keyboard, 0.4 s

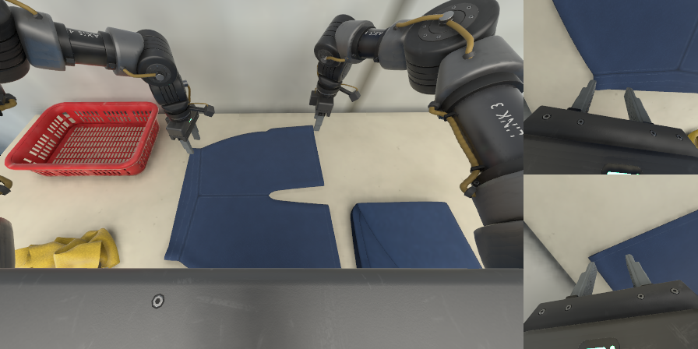R 203 511 548, 0 100 -1, -18 -1 -98, 52. L -230 508 441, 0 100 0, -17 0 -99, 52. Base. Head 0 58. Camera 1390, 0 85 53, 100 0 0

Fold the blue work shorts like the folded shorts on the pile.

R> a12 f14 w28 q9 L> a17 f17 w20 q9
